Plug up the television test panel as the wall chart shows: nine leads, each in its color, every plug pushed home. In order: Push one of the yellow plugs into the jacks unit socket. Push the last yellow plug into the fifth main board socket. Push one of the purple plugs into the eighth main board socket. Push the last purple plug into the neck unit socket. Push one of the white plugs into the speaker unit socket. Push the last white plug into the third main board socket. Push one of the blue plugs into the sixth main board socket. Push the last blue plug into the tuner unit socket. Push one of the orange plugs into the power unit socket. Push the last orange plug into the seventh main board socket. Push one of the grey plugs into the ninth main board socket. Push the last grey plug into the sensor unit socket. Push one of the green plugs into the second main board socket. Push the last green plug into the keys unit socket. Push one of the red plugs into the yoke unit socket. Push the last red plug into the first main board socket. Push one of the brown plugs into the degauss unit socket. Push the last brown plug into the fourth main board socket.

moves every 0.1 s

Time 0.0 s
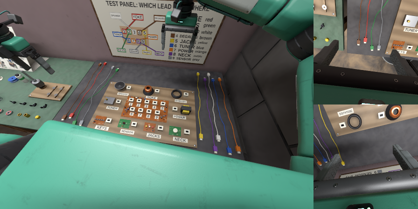C558 R521567364500600499402501520110e596526311 L373573338500600500598500479110e340559261

R501499499 L501499499
R501498499 L501497499
R501494498e498495501 L501493499e500493501
R501487498e499489501 L501487498e500487501
R501481498e498483501 L501481498e500481501
R501477498e498480501 L501476498e500478502
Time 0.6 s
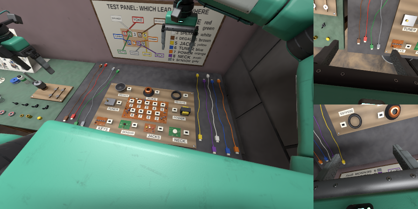C558 R521567364501600499402501520110e596526311 L374573338500600501598500479110e340559261

R501473499e497477501 L501472499e500475503
R501471499e497475501 L501471499e500474503
R501475499e498477501 L501475499e500475502
R501476498e498477501 L500476498e500476501
R501476498e498478501 L500476498e500476501
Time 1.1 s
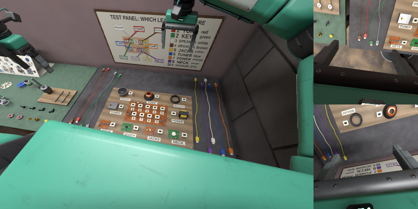C558 R521566364501600499402501520110e596525311 L373572338500600500598500479110e340558261

R501476498e498478501 L501476498e500476501
R501477499e498479501 L501476499e500476502
R501477499e498479501 L501476499e500476502
R501477499e498479501 L501477499e500477501
R501478498e498478501 L501478498e500477501
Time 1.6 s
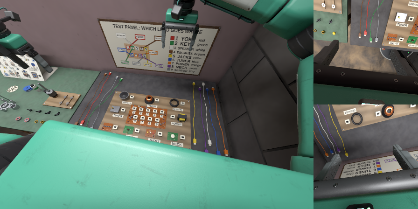C558 R521565364501600499402501520110e596525311 L373571338500600500598500479110e340558261

R501478498e498479501 L501478498e500477501
R501478498e498479501 L501477498e500477501
R501478499e498479501 L501477499e500477502
R501478499e498479501 L501477499e500477501
R501477498e498479501 L501477499e500476501
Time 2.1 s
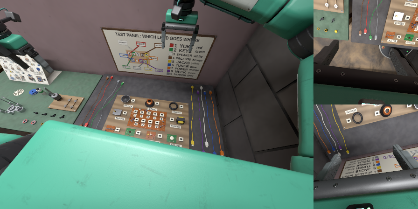C558 R521566364501600499402501520110e596525311 L373572338500600500598500479110e340558261

R501479498e498480501 L501479498e500477500
R501483498e499483502 L501483498e500479499
R501489498e499489502 L501489498e500485500
Re499496501
hold
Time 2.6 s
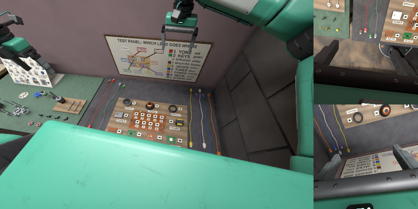C558 R521568364501600499402501520110e597526311 L373574338500600500598500479110e340559261

hold
hold
hold
B500501500
B499505500
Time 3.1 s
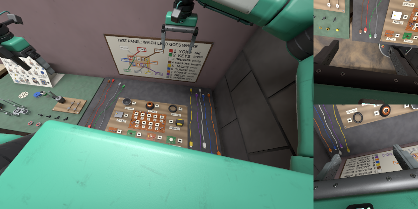C558 R521567364500600499402501520110e597526311 L373573338500600500598500479110e340559261

B498514499
B498524498
B497533497
B496541496
B494549495
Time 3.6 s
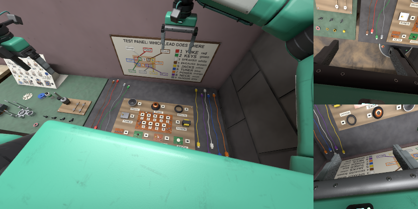C558 R520567364500600499402500520110e598526311 L373573338500600500598500479110e342559260

B494555495
B494559495
B494563495
B493564494
B493565494
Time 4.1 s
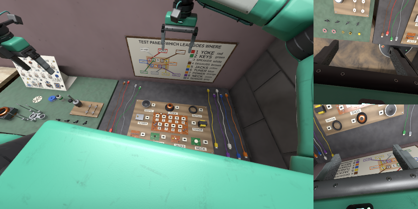C558 R520567364501600499402501520110e600526311 L373574338500600500598500479110e343559260

B493563495
B494560495
B494556495
B495550496
B495543496
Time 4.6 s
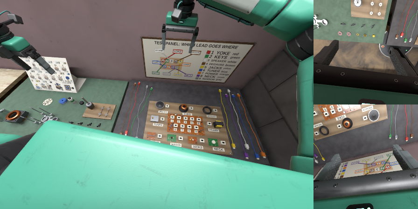C558 R521567364501600499402501520110e600526311 L374574338500600500598500479110e343559260

B496535497
B497527498
B498516499
B499507499
hold
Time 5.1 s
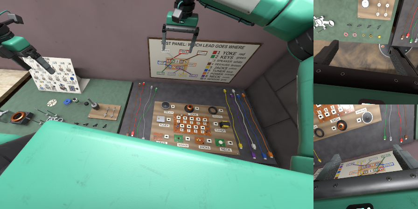C558 R522567364501600499402501520110e598526311 L374573338500600500598500479110e341559261

hold
R500499499
hold
hold
hold
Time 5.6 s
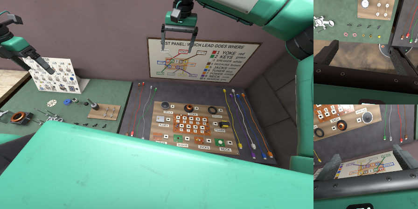C558 R520567364501600499402501520110e597526311 L373574338500600500598500479110e340559260

hold
hold
R501499498
R499500497500500501500
R497501496499501504500e501501500
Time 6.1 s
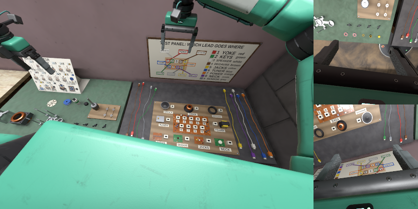C558 R520567364499600499402500520110e596526311 L373573338500600500598500479110e340559260

R495502495498502507500e504501499
R493501494498502509500e506502498 L501499498
R491502492497503512500e508501497
R489501491496504515500e511501495
R487499490495506518500e514502494
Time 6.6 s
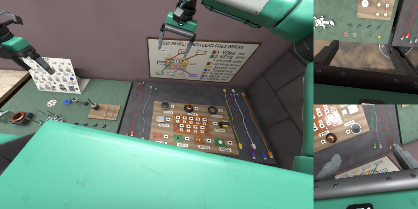C558 R515569361479598494405481526110e601526309 L373573338500600500598500479110e340559260

R485497489494507520500e516503493
R484494488493509522500e518503492
R484490489492512524500e520502490
R484485490490515526500e522505489
R486479494488517528500e523504487
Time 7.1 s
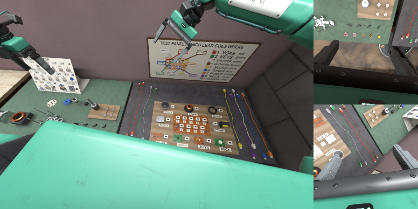C558 R506564356439579490428451550110e612527304 L373573338500600500598500479110e340559260

R490475498486520529500e524505486
R495472503485523530500e525506484
R501469509483526530500e526507482
R510468517481528530500e526507481
R520470524479531530500e527508479
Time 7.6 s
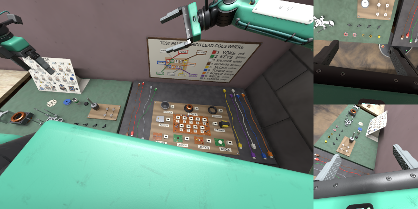C558 R506549362407536509489450586110e625529295 L373573338500600500598500479110e340559260

R532476530477534529500e527508477
R543484534475536528500e527509475
R554494535474537527500e525507474
R565507534472539525500
R574521530469540523500
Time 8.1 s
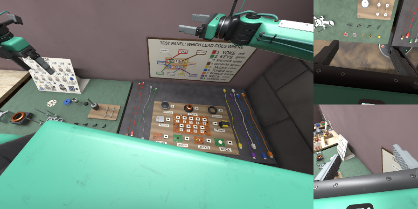C558 R532547380422510561562505578110e639532281 L373573338500600500598500479110e340559260

R579534521468540521500e522510472
R583548510466540519500e521511471
R583561496465540517500
R580567480464538515500
R576573465463537513500e516506469
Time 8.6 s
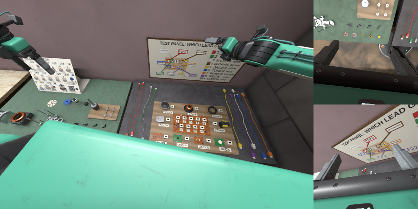C558 R574576380470542586582557500110e650537264 L373574338500600500598500479110e340559260

R571573452463535510500e515509469
R568574440462535509500
R566570431463534508500
R562565425464533507500
R555557420465531507500
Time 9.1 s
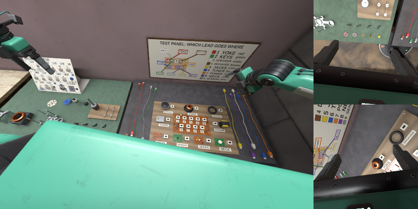C558 R608612346504588548548540422110e657543246 L373573338500600500598500479110e340559261

R547548417466529506500
R538539418468526505500
R528530422471523504500
R520522428473520504500
R514514435476517504500
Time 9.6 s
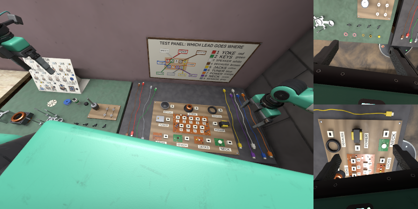C558 R624629306505600494507494400110e660548229 L373573338500600500598500479110e339559261

R510509444479514504500
R506505453482511503500 L500499499
R504502463486509502500
R502501472490506502500
R501500481493504501500
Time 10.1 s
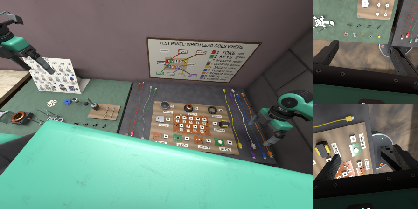C558 R627631285497595468492468406110e661551220 L373573338500600500598500479110e339559261

R501499490
R501499497499501500500
hold
hold
hold
R504503498500500500460
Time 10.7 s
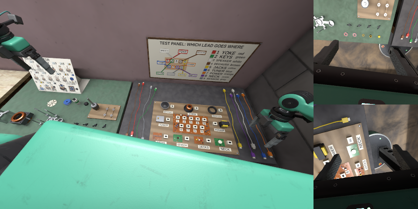C558 R627631284497594466490466406110e661551219 L373573338500600500598500479110e340559261

R509509497500500500460
R517516497500500500460
R524523496500499500467
R529530496
R530535495500500500500
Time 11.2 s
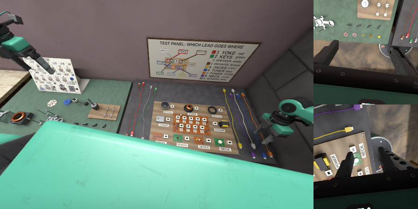C558 R636641283497594466491465407052e661553219 L373573338500600500598500479110e340559261

R525537496
R519538497
R510540498
R504540499
R501537499e499506522
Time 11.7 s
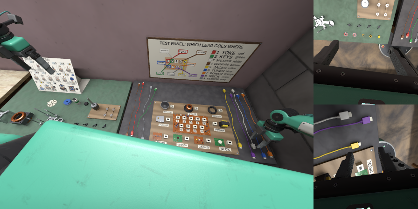C558 R645664282496594465491465407052e660557228 L373573338500600500598500479110e339559261

R500531499
R500522500
R500514499
R500506499
hold
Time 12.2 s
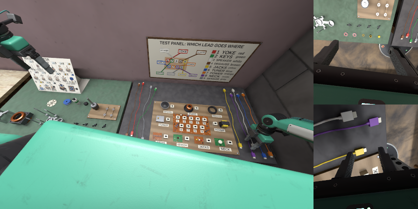C558 R645673282496594466491465407052e660558232 L373573338500600500598500479110e339559261

hold
hold
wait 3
R499499499
hold
hold
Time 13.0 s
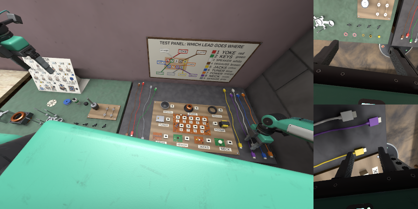C558 R645672282496594466491466407052e660558232 L373573338500600500598500479110e339559261

hold
R500498500499502498478
R500497501498505496500
R500496503496510493500
R499495504494515491500
R499493506492519488500
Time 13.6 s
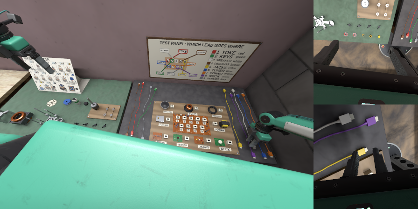C558 R645671283501591460471461412030e659559238 L373573338500600500598500479110e339559261

R499493506491521486500e496506520
R499493506491522485500e495509521
R498494506491522485500
R498496506491522485500
R498499505490522485500
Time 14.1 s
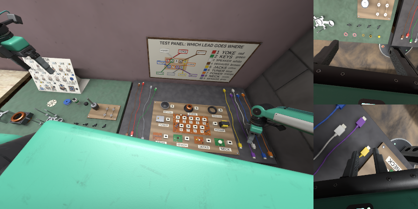C558 R644668287505584445434462435030e657562247 L373573338500600500598500479110e339559261

R498501504490523485500
R498503504491522485500
R498504503491522484500
R498504503491522485500e488510526
R498504503491522485500
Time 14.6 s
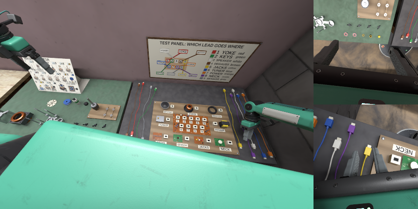C558 R643670289501571430406477475030e652567259 L373573338500600500598500479110e339559261

R497504504491522485500
R497505503492520487500
R498503503493517489500
R499502502495512492500
R499501501497507495500
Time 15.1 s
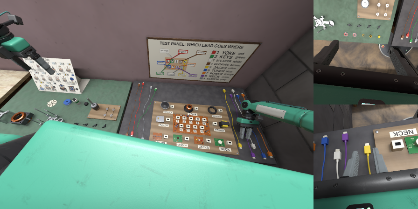C558 R641673291492562422400498509030e647573267 L373574338500600500598500479110e339559261

R500500500499503497500
hold
R500500499500500500500
hold
hold
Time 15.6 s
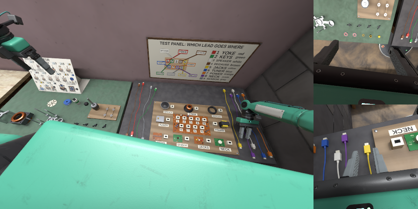C558 R641673292491561421401500512030e647574268 L373574338500600500598500479110e340559261

R500503496502500500497
R499508491505500500500
R499515485508500499500
R499519482509500499500
R499520483509500499500e507499486
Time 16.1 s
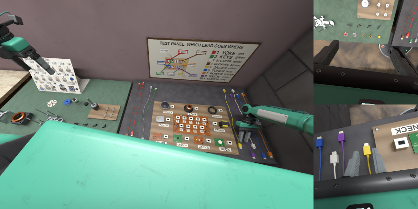C558 R641679287492568427401500512027e650574262 L373574338500600500598500479110e340559261

R499518487507500499500
R499513492504500500500
R499510496
R500507498
R500505498
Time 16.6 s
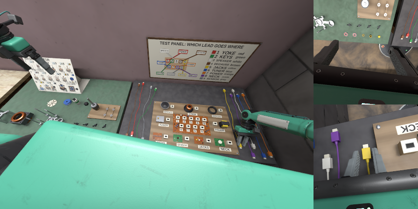C558 R641686283492573432401500512027e650575259 L373573338500600500598500479110e340559261

R500503498
hold
hold
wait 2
R500500499500500500473
hold
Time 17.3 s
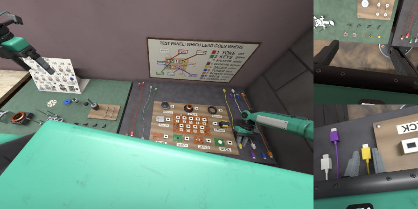C558 R641687283492573432401500512021e650575259 L373573338500600500598500479110e340559261

hold
hold
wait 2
R500497499
R500493500
R498485501501501500500
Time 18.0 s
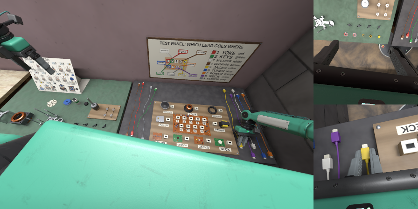C558 R640685283492573432401500512017e651575259 L373573338500600500598500479110e339559261

R493477502502500500500
R486468501504500499500
R478463501507500499500e512474479
R471462500512500499500e513473473
R466466499516500499500
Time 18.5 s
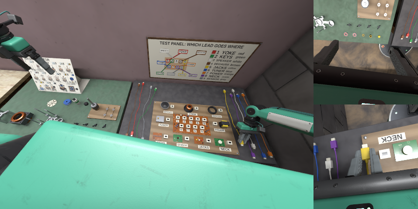C558 R630668284494582443401500511017e656563249 L373573338500600500598500479110e339559261

R464476499520500498500
R464485501523500498500
R464494502525500498500
R465499503526500497500
R467501503526500497500
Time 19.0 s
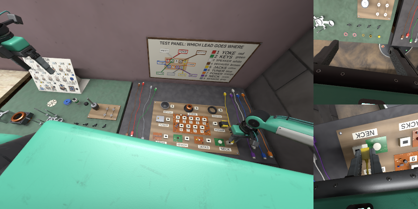C558 R611662285499598483401501511017e660559233 L373573338500600500598500479110e340559261

R470500503526500498500
R473500503526500498500
R476499503526499497500
R478499503526499497500
R479498503526499497500e499508495
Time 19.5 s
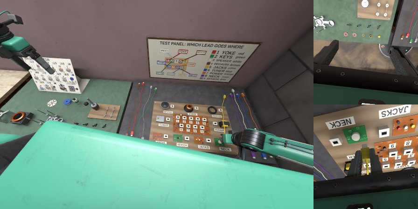C558 R598662287503596529401500511017e660561224 L373573338500600500598500479110e340559261

R480498503526500497500e499511500
R480497503526500497500
R481498503525499497500
R483500503522499498500
R487506502518499498500
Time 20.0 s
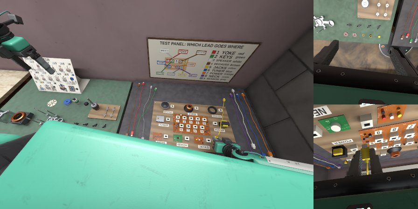C558 R588662289506575565401499510017e659570226 L373573338500600500598500479110e340559261

R490512501513500498500
R494516500508500499500
R498518499
R500515499e497508509
R500509499
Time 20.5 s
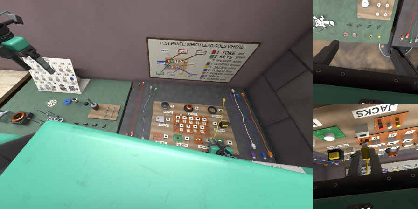C558 R585670289507568573401500510017e656580231 L373573338500600500598500479110e340559261

R501504499
hold
hold
hold
R500501499
R500503499
